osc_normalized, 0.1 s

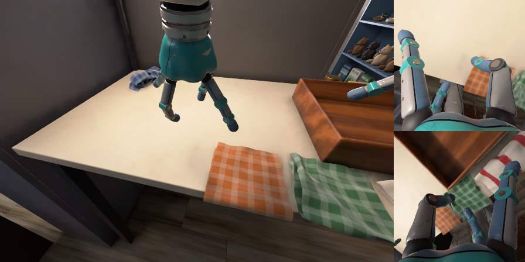R 401 -237 172, 28 0 -96, -96 2 -28, 26, tips 0 -20 123, 90 0 114, 0 20 123, -96 0 109. L 406 99 128, 20 7 -98, 89 -43 15, 58, tips 0 36 123, 90 0 114, 0 -35 123, -96 0 108. Base. Head 14 40. Camera 159 21 282, 74 19 -65, 25 -97 0

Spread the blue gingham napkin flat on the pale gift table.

[0.000, 0.000, 0.000, 0.000, 0.000, 0.000, 0.59, 0.000, 0.000, 0.000, 0.000, 0.000, 0.000, 0.000, 0.000, 0.000, 0.000, 0.000, 0.000, 0.032, 0.071, 0.029, 0.023, -0.018, -0.052, 0.08, 0.000, 0.000, 0.000, 0.000, 0.000, 0.000, 0.000, 0.000, 0.000, 0.000, 0.000, 0.000, 0.000, 0.000, 0.000, 0.000, 0.000]
